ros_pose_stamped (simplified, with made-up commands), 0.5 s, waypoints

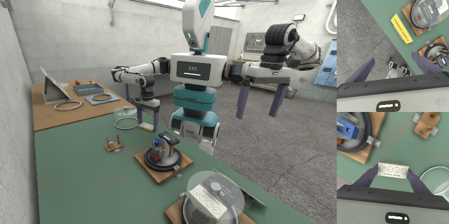R 409 -148 927, 1 0 -100, -9 -100 0, 95. L 445 347 1134, 0 0 -100, 60 -80 0, 128. Base. Camera 1051 275 1363, -83 -39 -41, -44 90 3
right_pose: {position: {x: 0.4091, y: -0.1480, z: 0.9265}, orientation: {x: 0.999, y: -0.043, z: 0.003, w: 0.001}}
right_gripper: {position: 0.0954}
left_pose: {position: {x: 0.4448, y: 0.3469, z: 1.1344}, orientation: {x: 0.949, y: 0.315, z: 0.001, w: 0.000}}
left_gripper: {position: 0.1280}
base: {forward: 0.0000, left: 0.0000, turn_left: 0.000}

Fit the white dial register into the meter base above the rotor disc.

right_pose: {position: {x: 0.4679, y: -0.0861, z: 1.0165}, orientation: {x: 0.994, y: -0.111, z: 0.001, w: 0.001}}
right_gripper: {position: 0.0854}
left_pose: {position: {x: 0.4448, y: 0.3474, z: 1.1343}, orientation: {x: 0.949, y: 0.314, z: 0.001, w: 0.001}}
